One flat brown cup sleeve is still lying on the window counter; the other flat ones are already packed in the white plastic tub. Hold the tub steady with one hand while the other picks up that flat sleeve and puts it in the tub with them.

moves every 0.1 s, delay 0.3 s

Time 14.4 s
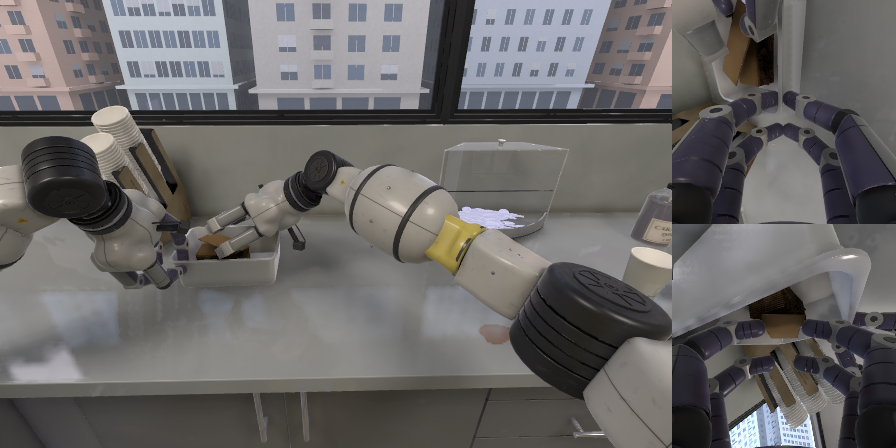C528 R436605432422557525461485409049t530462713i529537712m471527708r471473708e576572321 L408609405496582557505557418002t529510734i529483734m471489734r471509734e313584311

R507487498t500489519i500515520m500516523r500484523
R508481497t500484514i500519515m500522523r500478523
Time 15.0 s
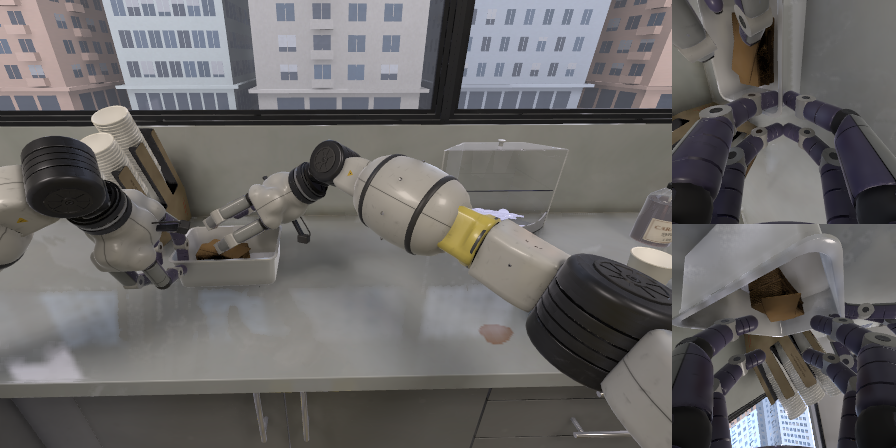C528 R440597431422557525460485409085t530445734i529556733m471548730r471452729e581569321 L408609405496582557505557418002t529510734i529482734m471489734r471509734e313584311

R533463490t500503498r500498501
R531468490
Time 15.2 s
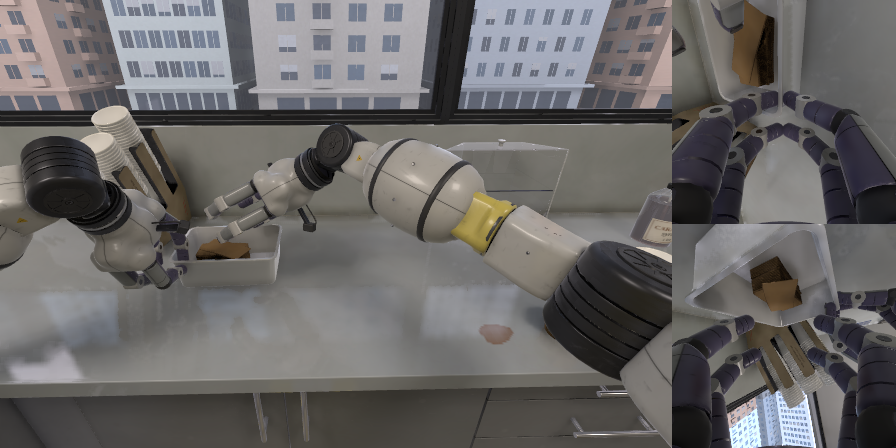C528 R443591430422557526460485410092t530441735i529559734m471553732r471447732e585565321 L408609405496582557505557418002t529510735i529483735m471489734r471509734e313584311

R523477492
R516485495
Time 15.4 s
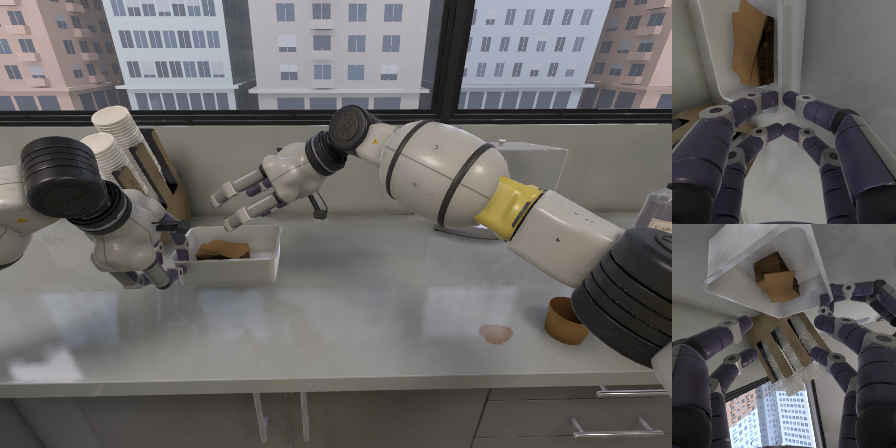C528 R451580428422557526459486410094t529440735i529560734m471559734r471441734e593560321 L408609405496582557505557418002t529510735i529483734m471489734r471509734e313584311

R508493498
R502498499499499500500
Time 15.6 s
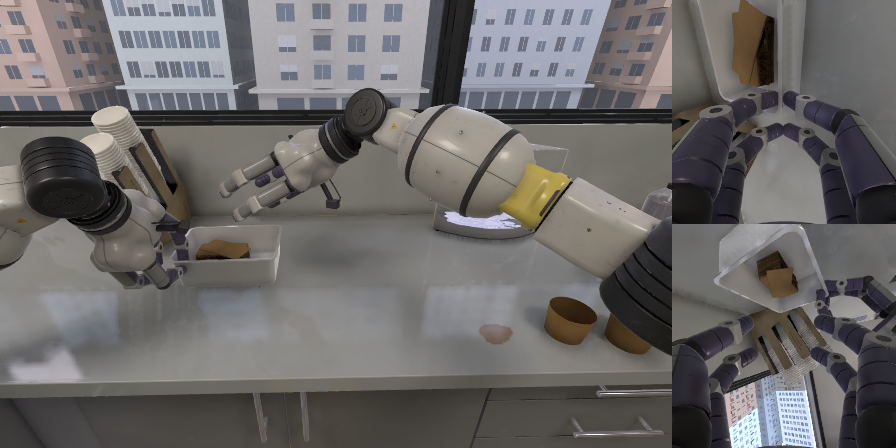C528 R458573426422557526459486410093t530441734i529560735m471559734r471441734e600557320 L408609405496582557505557418002t529510735i529483735m471489734r471509734e312584311

R499500500
hold
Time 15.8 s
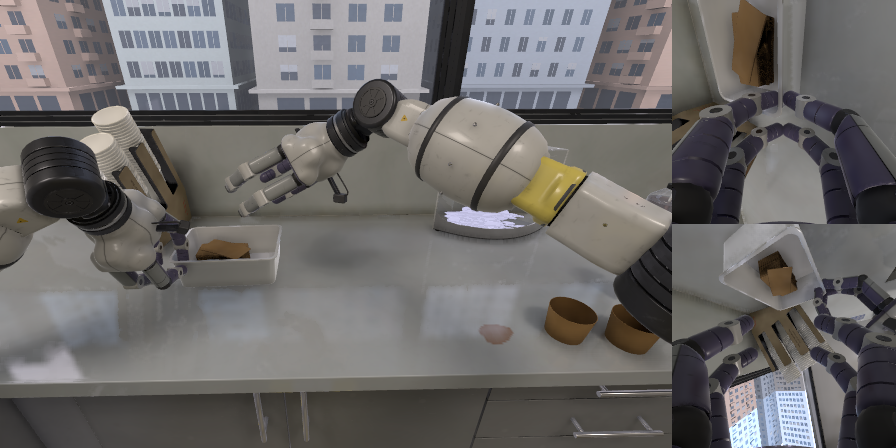C528 R461571425422557526460486410094t530441734i529560735m471559734r471441734e603555320 L408609405496582557505557418002t529510735i529482734m471489734r471509734e313584311

Lt500494497i500508497m500507497r500493497
L500499499t500498499i500503499m500502499r500497499
